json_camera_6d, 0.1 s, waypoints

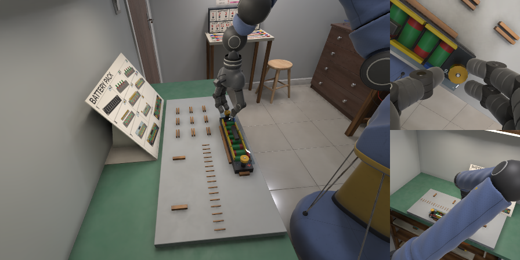R 135 -82 744, 4 77 64, -62 -48 62, 26, tips 0 -25 177, 15 24 178, -15 24 178. Base. Camera 1332, -5 -77 -64
{"arm": {"position": [0.135, -0.082, 0.744], "rotation": [-0.786, 0.423, -0.450, -0.616, -0.485, 0.620], "gripper": 0.026, "thumb": [0.000, -0.025, 0.177], "index": [0.015, 0.024, 0.178], "middle": [-0.015, 0.024, 0.178]}, "base": [0.000, 0.000, 0.000]}

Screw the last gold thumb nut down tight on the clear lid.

{"arm": {"position": [0.135, -0.082, 0.744], "rotation": [-0.796, 0.415, -0.442, -0.604, -0.491, 0.627], "gripper": 0.022, "thumb": [0.000, -0.022, 0.177], "index": [0.015, 0.020, 0.178], "middle": [-0.015, 0.021, 0.178]}, "base": [0.000, 0.000, 0.000]}
